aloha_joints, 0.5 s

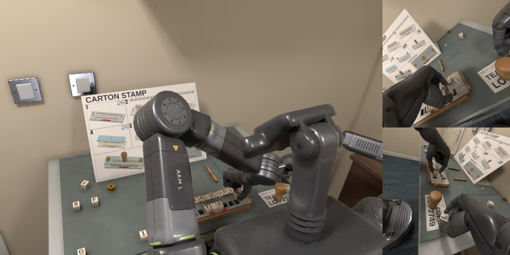R joints 116 85 -108 114 126 -63 -32, 377 -289 32, -23 19 -95, 54 84 4, 15, tips 15 26 124, 15 68 126, 6 44 74, -10 40 66, -22 39 60. L joints 139 -5 -110 117 81 -71 123, 376 -93 61, 5 0 -100, -100 1 -5, 9, tips 15 -30 124, 16 -63 126, 6 -45 63, -10 -42 56, -22 -42 51. Torso joints 188. Base. Camera -206 332 723, 78 -34 -52, -38 -92 4
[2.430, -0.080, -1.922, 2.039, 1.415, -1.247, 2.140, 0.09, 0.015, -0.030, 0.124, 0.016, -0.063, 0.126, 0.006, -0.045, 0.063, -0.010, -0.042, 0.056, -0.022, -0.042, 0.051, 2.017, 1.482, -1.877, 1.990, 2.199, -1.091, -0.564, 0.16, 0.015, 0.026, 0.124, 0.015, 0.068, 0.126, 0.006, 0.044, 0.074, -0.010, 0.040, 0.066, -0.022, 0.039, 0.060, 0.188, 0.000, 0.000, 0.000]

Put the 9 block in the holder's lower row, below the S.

[2.380, -0.092, -1.927, 2.036, 1.373, -1.275, 2.168, 0.00, 0.016, -0.042, 0.121, 0.017, -0.050, 0.122, 0.006, -0.045, 0.063, -0.010, -0.042, 0.057, -0.021, -0.041, 0.051, 2.015, 1.481, -1.879, 1.989, 2.200, -1.089, -0.568, 0.16, 0.015, 0.026, 0.124, 0.015, 0.068, 0.126, 0.006, 0.044, 0.074, -0.010, 0.040, 0.066, -0.021, 0.039, 0.059, 0.189, 0.000, 0.000, 0.000]
